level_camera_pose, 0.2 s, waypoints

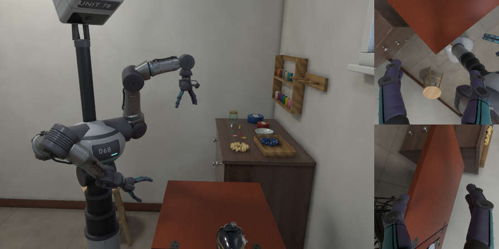R -163 545 972, 70 55 45, 44 -83 34, 75, tips 0 -43 98, 8 43 98, -8 43 98. L -3 247 1155, 0 100 0, -74 0 -67, 83, tips 0 50 96, 8 -49 97, -8 -49 97. Camera 1410, 0 28 96, 100 0 0
R459636493570555545544417534075t500500500i500500500m500500500 L499562539500600500426500433083t500500500i500500500m500500500

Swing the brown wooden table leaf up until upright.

R459646497577541548533409525075t500500498i500499498m500499498
